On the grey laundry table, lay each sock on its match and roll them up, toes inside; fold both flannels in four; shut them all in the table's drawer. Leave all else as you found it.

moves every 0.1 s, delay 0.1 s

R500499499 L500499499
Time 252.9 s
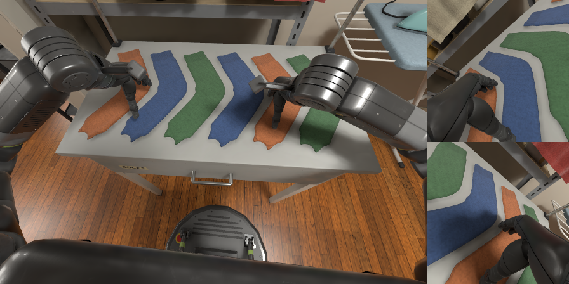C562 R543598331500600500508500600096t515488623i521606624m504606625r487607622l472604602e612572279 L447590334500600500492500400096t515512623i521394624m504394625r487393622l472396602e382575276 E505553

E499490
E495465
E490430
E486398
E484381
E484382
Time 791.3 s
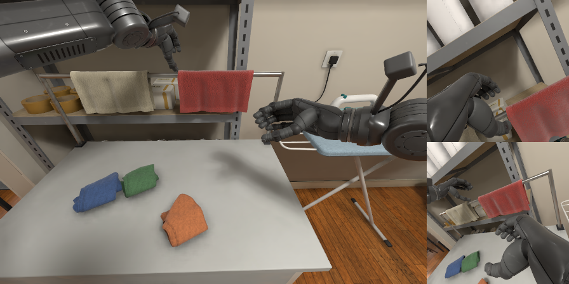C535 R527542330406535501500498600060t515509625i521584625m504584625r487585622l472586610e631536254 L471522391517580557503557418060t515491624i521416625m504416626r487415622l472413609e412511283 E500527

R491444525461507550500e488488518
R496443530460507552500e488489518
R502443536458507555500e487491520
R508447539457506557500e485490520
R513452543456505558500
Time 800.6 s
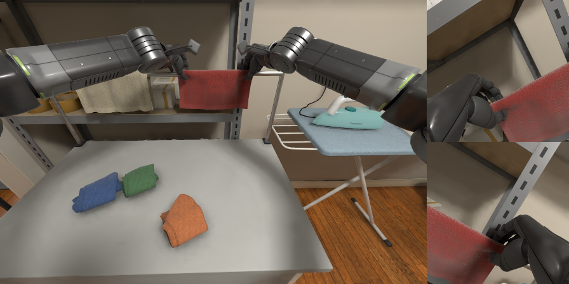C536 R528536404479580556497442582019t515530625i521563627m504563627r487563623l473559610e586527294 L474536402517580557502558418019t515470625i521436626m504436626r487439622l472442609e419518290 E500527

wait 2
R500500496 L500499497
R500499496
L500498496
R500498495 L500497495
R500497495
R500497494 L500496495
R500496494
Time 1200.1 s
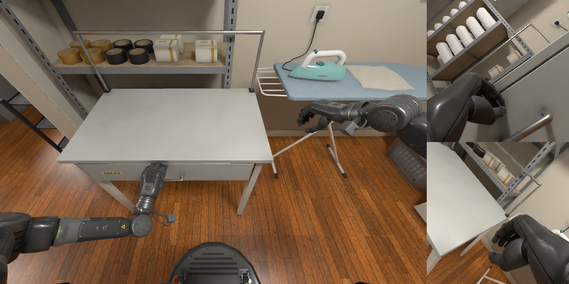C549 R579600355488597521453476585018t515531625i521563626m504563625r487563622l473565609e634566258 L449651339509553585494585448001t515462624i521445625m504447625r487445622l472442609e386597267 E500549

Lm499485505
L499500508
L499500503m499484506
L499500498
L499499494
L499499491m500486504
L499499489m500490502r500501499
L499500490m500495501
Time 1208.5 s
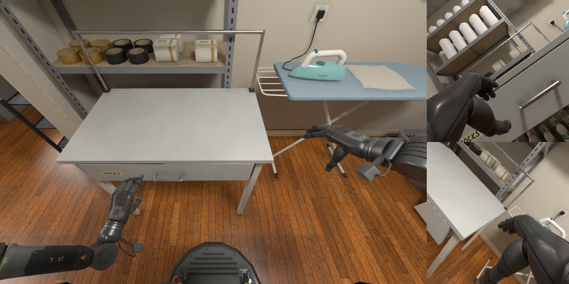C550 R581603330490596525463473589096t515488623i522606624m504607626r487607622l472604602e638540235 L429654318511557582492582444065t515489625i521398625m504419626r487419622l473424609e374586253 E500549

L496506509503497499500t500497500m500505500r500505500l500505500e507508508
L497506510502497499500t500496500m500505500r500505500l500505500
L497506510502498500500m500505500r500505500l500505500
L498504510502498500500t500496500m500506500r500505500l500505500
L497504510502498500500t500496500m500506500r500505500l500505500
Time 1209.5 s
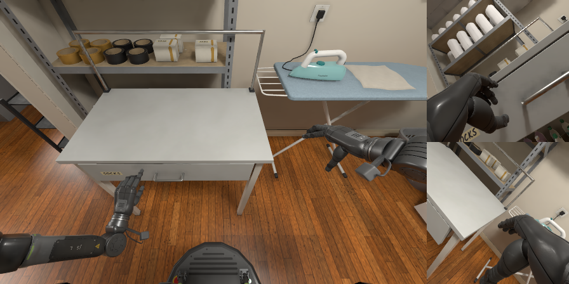C550 R581603330490596525463473589096t515488623i522606624m504607626r487607622l472604602e638540235 L426659328507550586496586450046t515478625i521398625m504437626r487435622l472440609e380593258 E500549

L499503511501498500500t500495500m500506500r500505500
L498502511501499500500t500495500r500505500
L499502510501499500500t500495500r500504500
L500502509501499500500t500495500
L500502509t500495500
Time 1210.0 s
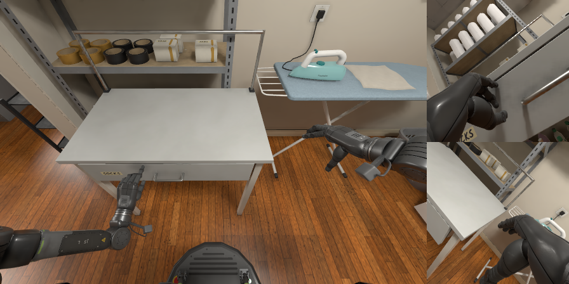C550 R581603330490596525463473589096t515488623i522606624m504607626r487607622l472604602e638540235 L425660333504548587497588452034t515470625i521398625m504445626r487443622l472442609e382595259 E500549

L500502511500499500500t500495500
L499502512500499500500t499495500
Lt500498499i501500500m500500499r500484500l500484500
L499501510t500493497i501504501m500502499l500483500
Lt501488495i500507502m500503498
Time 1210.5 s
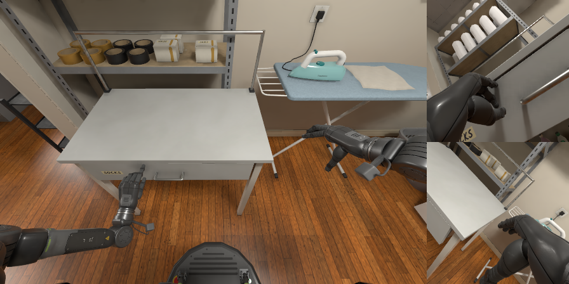C549 R581603330490596525463473589096t515488623i522606624m504607626r487607622l472604602e638541237 L425661335504545589497589455027t515463625i520398625m504445625r487440622l472438609e384597261 E500549

L499501509497499500500t501486495i500509502m500504498
Ll500499500
L499502509
L499502510t500498500
L499502511t500499500
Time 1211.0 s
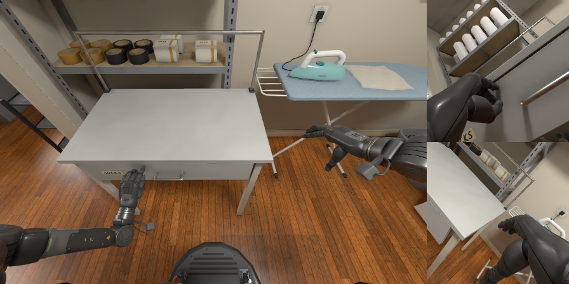C549 R581603331490596525463473589096t515488623i522606624m504607626r487607622l472604602e638541237 L425660335504544590498590456007t517449619i520406627m504448624r487428622l472425609e384598261 E500549

L499503513
L499503515
R499500503 L499503516
hold
hold
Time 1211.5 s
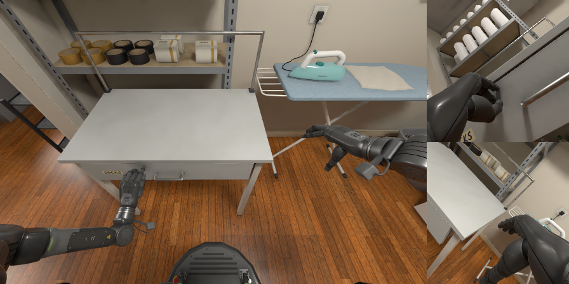C549 R581603331489596525463472589096t515488623i522606624m504607626r487607622l472604602e638541238 L425660336504543590497590457006t517449620i520407628m504448624r487428622l472425609e384598262 E500549

hold
L498503516
L498503517
L498503518
hold
L499503519
hold
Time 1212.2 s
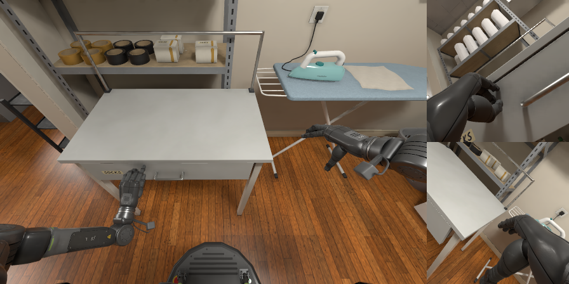C549 R581603331489596525463472589096t515488623i522606624m504607626r487607622l472604602e638542238 L425660337504542591497591458006t517449619i520408628m504448624r487428622l472425609e385598263 E500549

L499501502500500500500
Lt499503500i501500500m500498500l500501500
Lt499514503i501509500m500491501r500502500l500502500
Lt498523505i501518498m500486502r500503500l500503500
Lt499522504i501516498m500486502
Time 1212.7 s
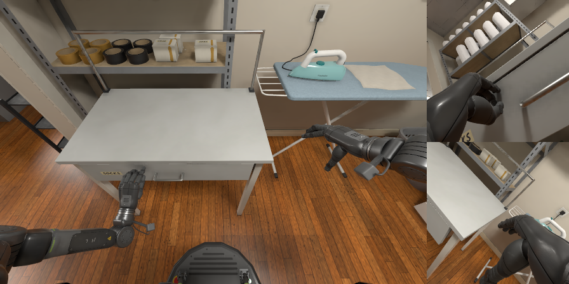C550 R581603330490596525463473589096t515488623i522606624m504607626r487607622l472604602e638541236 L425660335505540591497592460012t516457621i521417629m504443624r487429622l472427609e385599260 E500549

Li500509497
Li500503498
hold
L500500496499500500500
L500500490
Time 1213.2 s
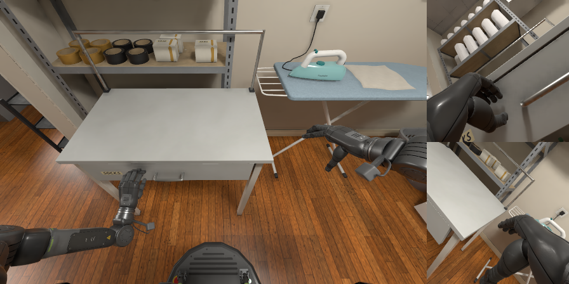C550 R581603330490596525463473589096t515488623i522606624m504607626r487607622l472604602e638540235 L425660335504542591497591458029t515475624i521431626m504431626r487431622l472428609e385598260 E500549

L500500485
L500499484
L499499484
L499499484
L500500484
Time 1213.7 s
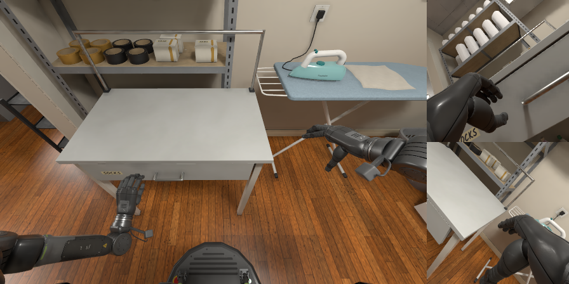C550 R581603330490596525463473589096t515488623i522606624m504607626r487607622l472604602e638540235 L425660328504543590497590457029t515475624i521431626m504431626r487431622l472428609e383598258 E500549

L500500485
L500500489
hold
hold
hold
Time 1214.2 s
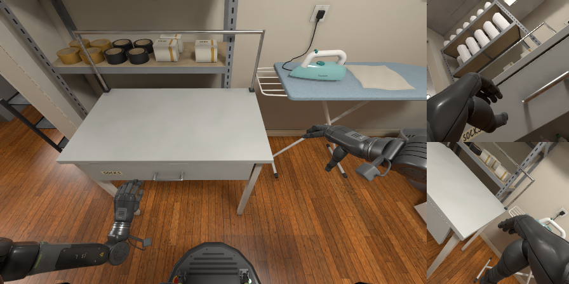C550 R581603330490596525463473589096t515488623i522606624m504607626r487607622l472604602e638540236 L426660323504543590497590457029t515475624i521431626m504431626r487431622l472428609e382597255 E500549

L499498500t500504500i500496500m500496499r500496500l500497500
L499497498499501500500t500509500i500491500m500491499r500491500l500491500
L499496497498501500500t500514500i500486500m500486500r500488500l501488500
L500496497498501500500t500517500i500484500m500484500r500484500l500485499
L500496497498501500500t500518500i500483500m500483500r500484500l500485497
L499496496497501500500t500518500i500484500m500483500r500484499l500486496
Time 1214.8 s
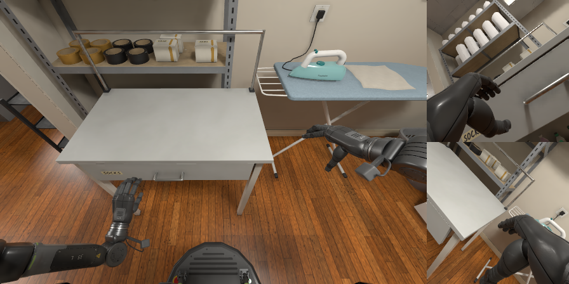C550 R581603330490596525463473589096t515488623i522606624m504607626r487607622l472604602e638540236 L426658321505544589497590456063t515492624i521414626m504414625r487414622l472412609e381596254 E500549

L499495496497501500500t500516499i500484499m500483500r500486500l500487494
L499495496497501500500t500511499m500488500l500491496
L498494496497502500500i500495499r500493500
L498494495497502500500r500495500
L498494495497501500500
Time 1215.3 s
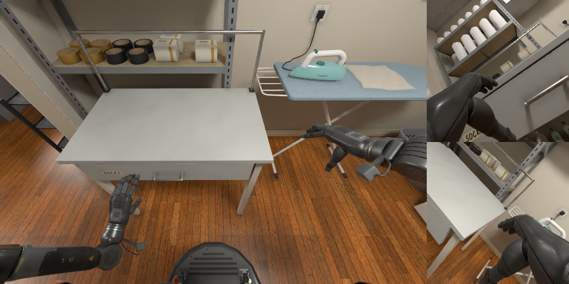C550 R581603330490596525463473589096t515488623i522606624m504607626r487607622l472604602e638540236 L425656319507549587496587451096t515511623i521395624m504394625r487395622l472396602e378592253 E500549

L499494495497501500500
L499494496497502501500
L499493495497502501500
L499493495497502500500
L499494495497501500500e494489500
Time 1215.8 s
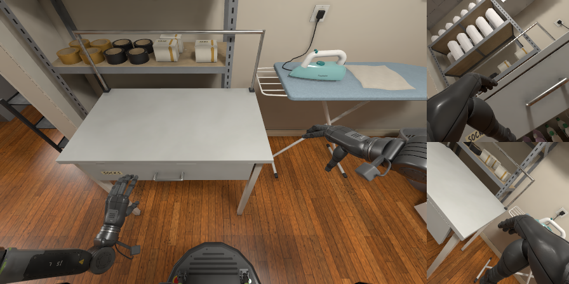C550 R581603330490596525463473589096t515488623i522606624m504607626r487607622l472604602e638540236 L425653316509553584494585447096t515512623i521395624m504394625r487393622l472396602e374587251 E500549

L499494495497501500500
L499494495497501500500
L499494495497502500500
L498494496497502500500
L499494496497502500500
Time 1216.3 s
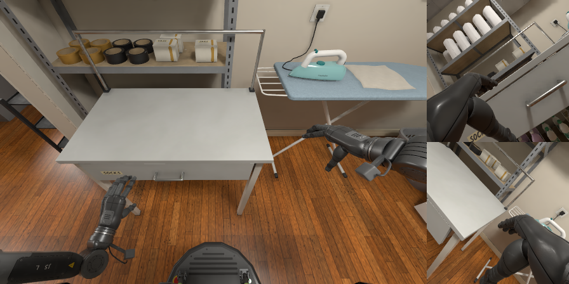C550 R581603330490596525463473589096t515488623i522606624m504607626r487607622l472604602e638540235 L424650313511557581492582443096t515512623i521395624m504394625r487393622l472396602e372582250 E500549

L499494496497501500500
L499495496497501500500
L499495496497501501500
L499496497
L499496497498501500500
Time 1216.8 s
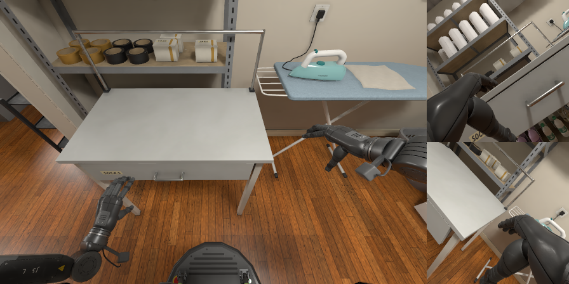C550 R581603330490596525463473589096t515488623i522606624m504607626r487607622l472604602e638540235 L424648311512561578491579439096t515512623i521395624m504394625r487393622l472396602e369577248 E500549

L499496498498501500500
L499497498498501500500
L500498499
hold
hold
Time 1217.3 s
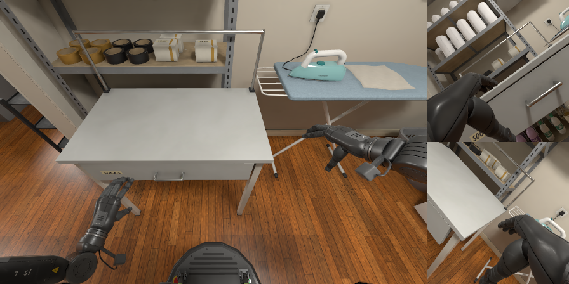C550 R581603330490596525463473589096t515488623i522606624m504607626r487607622l472604602e638540236 L424647310513563576490578438096t515512623i521395624m504394625r487393622l472396602e368575246 E500549

hold
hold
hold
hold
hold
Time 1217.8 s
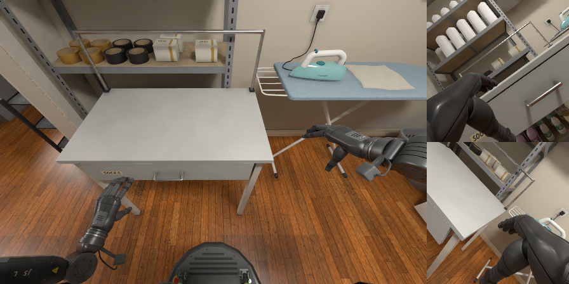C550 R581603330490596525463473589096t515488623i522606624m504607626r487607622l472604602e638540235 L424647310513563577490578438096t515512623i521395624m504394625r487393622l472396602e368575246 E500549

hold
hold
hold
hold
hold
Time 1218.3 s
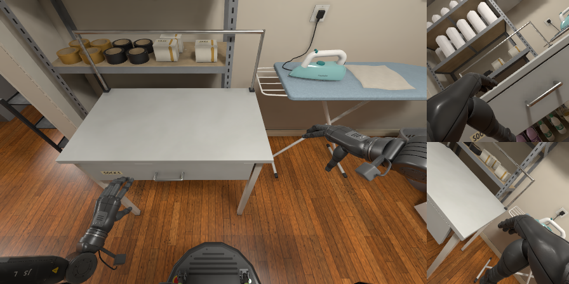C550 R581603330490596525463473589096t515488623i522606624m504607626r487607622l472604602e638540235 L424647310513563577490578438096t515512623i521395624m504394625r487393622l472396602e368575246 E500549

done
